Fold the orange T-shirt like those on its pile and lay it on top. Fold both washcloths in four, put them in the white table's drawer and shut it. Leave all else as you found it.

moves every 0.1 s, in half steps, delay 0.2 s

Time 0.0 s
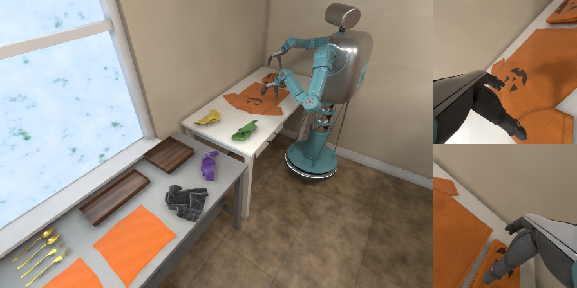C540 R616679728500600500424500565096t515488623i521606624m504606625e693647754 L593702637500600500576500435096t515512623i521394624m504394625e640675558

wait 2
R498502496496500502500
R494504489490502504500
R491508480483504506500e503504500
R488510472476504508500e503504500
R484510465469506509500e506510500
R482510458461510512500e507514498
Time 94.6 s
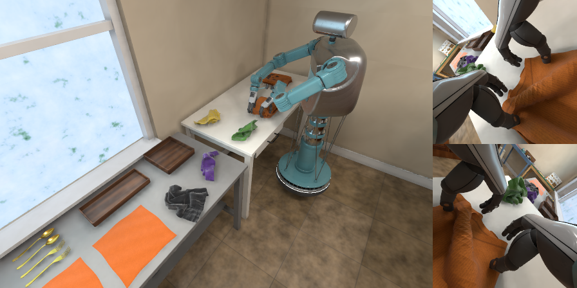C540 R560724627505600508454510412060t515510625i522584625m504584625e617656693 L583724609508600504588490547059t515490625i521416625m504416625e593664548

R501512501 L501512501
R500508500 L500508500
L500504500
Rt501500499 Lt500501500
Rt501501500i500498500m500498500 Lt501500500i500501500
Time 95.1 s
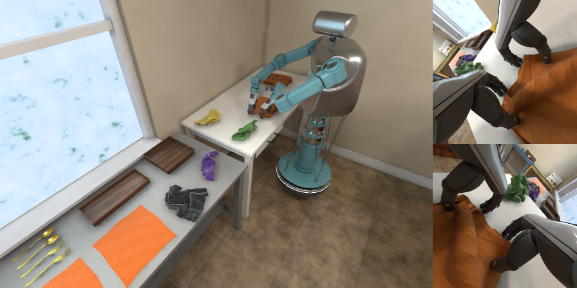C540 R561727627505600509454510412060t515509625i522584625m504584625e618657692 L583727610508600505588490547059t515490625i521416625m504416625e593665548

R501502501t501503500i499497500 Lt501493499i500505500m500502499
Rt501511499i499492499m500495499 L501502501t501486499i500509500m501505499
Rt501519498i499488499m500493499 Lt501481498i500512499m501507499
Rt500499500i500502500m500501500 L500502500500500500500t500488499i500508500m500506500
Rt500496501i501504501m500501501 Li500504500m500504500
Rt500492501 Lt500501500i500499500m500501500
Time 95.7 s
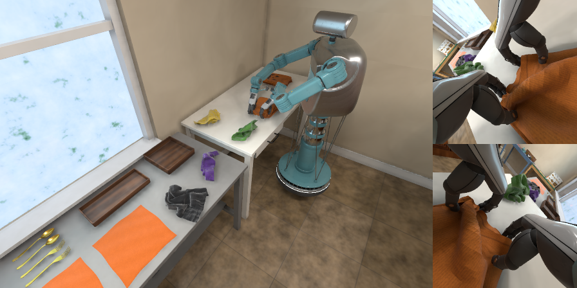C540 R561727627505599509454510412041t515520624i520574625m504578625e618657692 L583727610509600505588490547038t516478623i521427625m504422624e594665548

Rt500495500i500501500 Lt500506501i500495501m500498501
R500504503t500496500 Lt500510501i500492501m500496501
Lt500510501i500494500
Lt500509501
R501502501 Lt499507500m500499500
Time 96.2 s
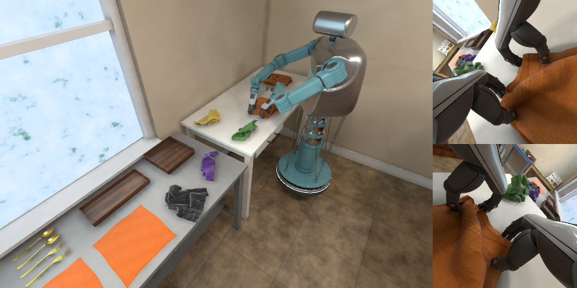C540 R561727627505600509454510412052t515513624i521580625m504580626e618657692 L583727610509599505588490547045t515482624i521422626m504422625e594665548

Rm500500499
L501502501
Rt500502500i500498500m500498500 Lt500498500i500502500m500502500
Rt501504500i500497500 Lt501490500i500506500m500503500
Rt501514498i500491499m500496499 Lt502479498i499512499m500506499
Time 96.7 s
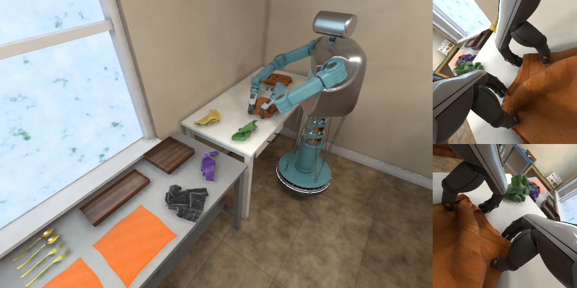C540 R561727627505600509454510412053t515512624i521580625m504580625e618657692 L583727610509600505588490547053t515489624i521420625m504420625e594665548

Rt500503500i500498500m500499500 L499502501t502473495i499516498m500509498
R500504500t501509499i500495499m500496499 Lt501481496i500511498m500508498
Rt501509499i500495499m500495500 L499504499t500493498i500505499m500506499
Rt501509499 Lt500500501i500501500m500503500
Rt500506499i500497500 L500502500t500505502i500497501m500500501
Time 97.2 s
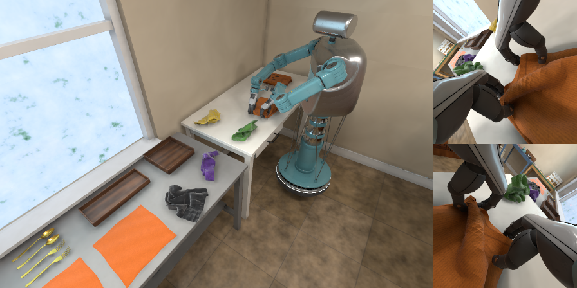C540 R561727627505599509454510412040t515519624i521573625m504576625e618657692 L583727610509599505588490547017t516465621i521436623m504430624e594665548

R500504500t500502500 Lt499511503i500492502m500495502
Rm500499500 Lt499516502i500489501m500493501
Rt500500501i500500501 Lt499515502
Ri500501501 Lt500513501m500497500
Lt500510501
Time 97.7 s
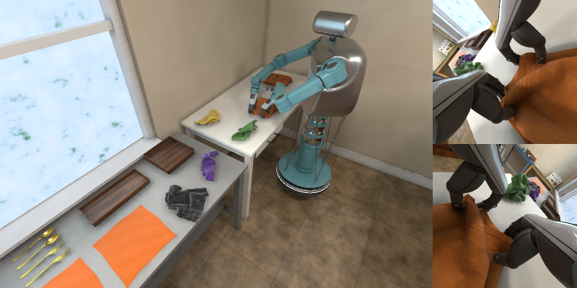C540 R561727628505599509454510412032t515523624i521569625m504572625e618657693 L583727610509600505588490547033t515475623i521427625m504426625e594665548

Rm500499501
Ri500499500 Lt500501500i500502500m500502500
Rt500499500i500501500 L501504501t501491499i500504500
R501506501t500498500i500502500m500502500 Lt502479497i500510499m500505499
Rt500497500i500503500m500503500 Lt503470493i500516497m500508498
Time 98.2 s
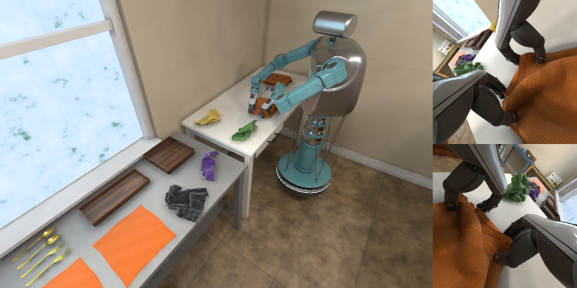C540 R561727627505599509454510412032t515523624i521570625m504571625e618657693 L583727610509599505588490547043t515484624i521425625m504425625e594665548

Ri500503500 Lt502476494m500508498
Rt500496501 Lt501490498i500506499
Ri500502500 Lt499501501i500501500m500503500
Rt500502500i500498500m500498500 L499502501t499503501i500500501m500500501
Rt501508499i500494499m500497499 Lt499508502i500497501m500497501
R503506503t501513497i500491498m500495498 Lt499514503i500493501m500494501
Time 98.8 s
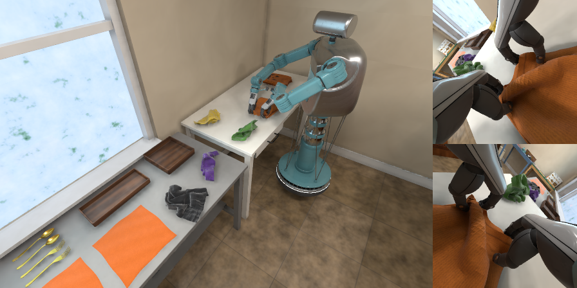C540 R561727627505600509454510412037t515522624i521573625m504574626e618657693 L584727610509600505588490547009t517461621i521438624m504435623e594666548

Rt501513498i500492499m500496499 Lt499516503i500492501m500494501
Rt501508499i500497500 Lt499515503
Rt500502500i500500501 Lt500513502i500496501
Rt500502500i500499500m500498500 Lt500507502i500500501m500502501
Rt500501500i500499500 L501506501t501496500i500502500m500501500
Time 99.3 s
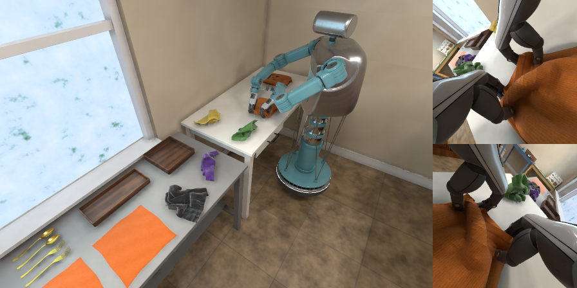C540 R561727628505599509454510412022t515530623i521565624m504569624e618657693 L583727610509600505588490547029t515474623i521430625m504429625e594666549

Ri500501500 Lt501486497i500507498m500503499
R501506501t500500501i500501500 Lt502480495i500511497m500505498
Rt500504500i500498500m500498500 Lt503475492i500514496m500507498
Rt501506499i500496499 L499504499t503477492i500513496m500507498
R501508501500500500500t501509498i500494499m500496500 Lt502481492i499512496m500507498
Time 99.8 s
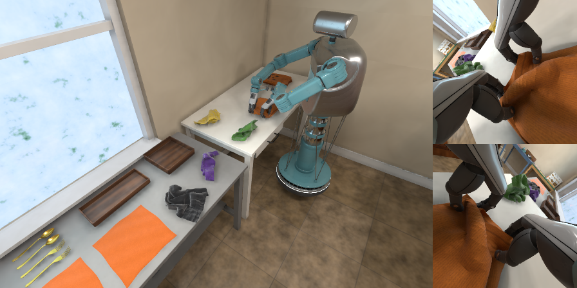C540 R561727628505599509454510412023t515529624i521566625m504568624e618657693 L584727611509599505588490547019t515468622i521436624m504432624e594666549

Rt502515495i500491497m500494498 L500504500t502484494
R501508501t502515495i500491497 Lt501488495i499510497m500504499
Rt502521492i499488496m500492497 Lt502485494i500512496m500504499
R501506501t502520492i499489496 L500504500t502487496i500511497m500504500
Rt503522490i499486495m501492498 Lt502485494i500513496m500505499
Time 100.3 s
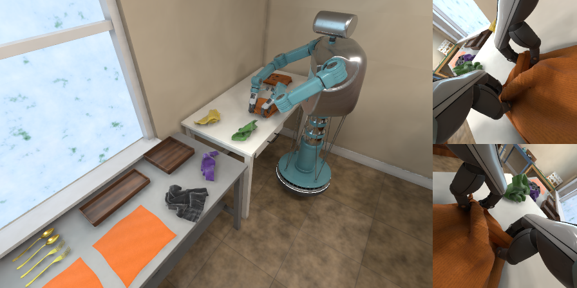C540 R562727628505599509454510412008t516537622i521558623m504563624e618657693 L584727611509600505588490547004t516458620i520439623m504438623e594666549

Rt504525488i500483493m501493498 Lt502481491i500517494m501507498
Rt504526487i500481492m501492497 Lt503477489i499519493m501508497
Rt504527485i499480491m500491496 Lt504473485i499522490m501510496
R501506501t504527485i496480491m500490496 Lt504472485i499523490m500510496
Rt504527485i495480491m500490496 L501506501t504471484m500510496
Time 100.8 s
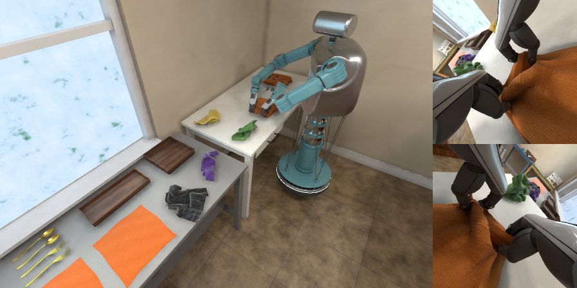C540 R562727628505600509454510412000t516543621i524557623m505559623e618658694 L584727611508600505588490547003t516458621i521440624m505440624e594666549

Ri496479490m500490496 Li499524490
Rt504528485m500490496 Lt504470484i501525489m500510496
Ri500477490m501490496
R499506504 Lt504470483m501511495
Rt507529484i500476489m501489495 Lt504469483i500526488
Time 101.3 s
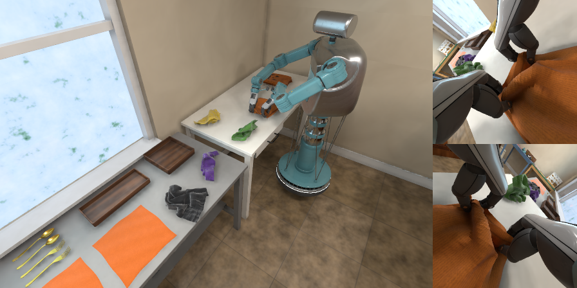C540 R562727628505600509454510412000t513544621i519557624m503557623e618658694 L584727611508600505588490547002t516457622i520440625m504441624e594666550

Rt506530483m501488495 Lm501512495
Ri498476488 Li500526488
Rt506531483
hold
Rm500488494 Lt504469482i500527488
Ri498475488
hold
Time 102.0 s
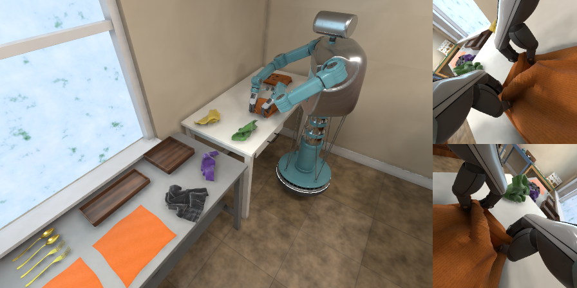C540 R562727628504600509454510412000t515543622i521557625m504557624e618658694 L584727611508600505588490547002t516457622i520439625m504441624e594666550

Rt506531482
Rt506532482m502488494
Lt504468482
hold
R502504504500500500500 L500504500m500512494
R502502504i498474487 L501502501
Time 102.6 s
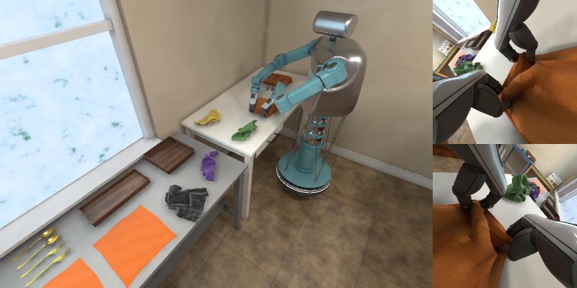C540 R562727628504600509454510412000t515543622i521557625m504556625e618658694 L584727611508600505588490547002t516457622i519440625m504441624e594666550

R502496504499500501500 L501496501499500501500
R502490504m500487494 L503490503e493492507
R502484504496500502500 L503484503497500503500
R502480504496500502500e500488517 L502478504497500503500
R503476506496500502500t506533481e502484518 L502476504497500503500
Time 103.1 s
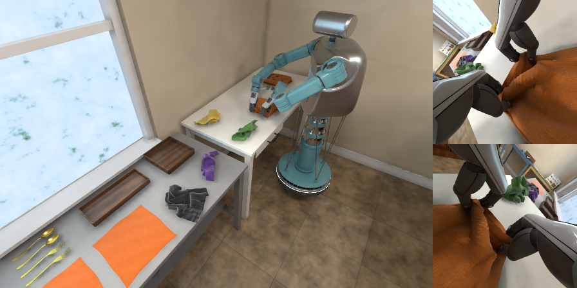C540 R562725629504600508454509412000t515543622i521556625m504556625e619657695 L585726612507600504588492547002t516457622i519439625m503441624e593665550

R504474504496500502500 L502474504499500504500
R502474504496500502500 L504474504499500504500i500528487
R502474504496500502500 L504476504496500504500
R502476504496500502500 L502478504496500504500
R502478504496500502500 L502478504m502512495e492484512
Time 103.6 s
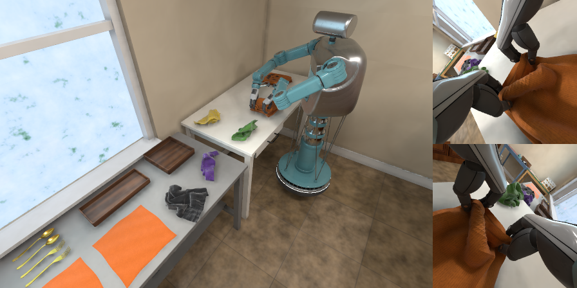C540 R563719630502600504454504411000t514543622i521556625m503555625e620654700 L585719613504600502588496547002t516457622i520440626m503441624e592663552

R503480503496500502500 L503480503499500501500e486476512
R502484504 L501484501497500503500e486474512
R500490503499500501500 L500488503t504467481m500512494e490482510
R500492500 L501492501e494488506
Le497494503
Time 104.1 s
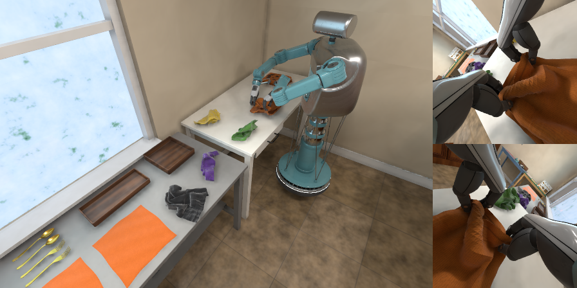C540 R563714631500600501454501411000t514543622i521557625m503555625e621653704 L585714613501600500588500547002t517458622i521440626m505442625e590659556

L500500500
L499500501501500501500
hold
hold
R500504500
